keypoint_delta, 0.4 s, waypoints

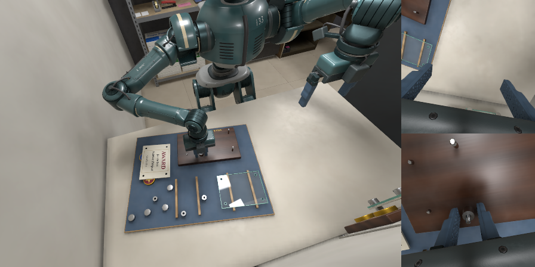R -51 646 368, 0 100 0, 99 0 17, 28. L 303 360 366, 0 100 0, 96 0 27, 110. Base. Camera 685, -7 81 59, 100 8 0

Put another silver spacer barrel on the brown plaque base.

R499469499497500500506500502 L500500500 B500500500
